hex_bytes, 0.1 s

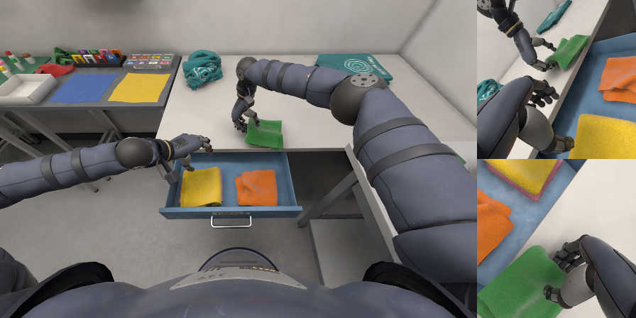R 51 503 495, 56 83 2, -83 56 -1, 36, tips 15 22 124, 21 72 125, 4 73 125, -12 73 122, -27 74 109. L -128 488 328, 14 98 16, -65 21 -73, 68, tips 15 -5 125, 21 -88 125, 4 -88 125, -13 -89 122, -27 -87 110. Base. Head 0 56. Camera 1376, 0 83 56, 100 0 0

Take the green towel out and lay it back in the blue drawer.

81580779D80080080085E7FF7D18008008318018008327FF80082F8028008278018008008008008008004A9800800800800800800800800800800800800800800800800800800800800
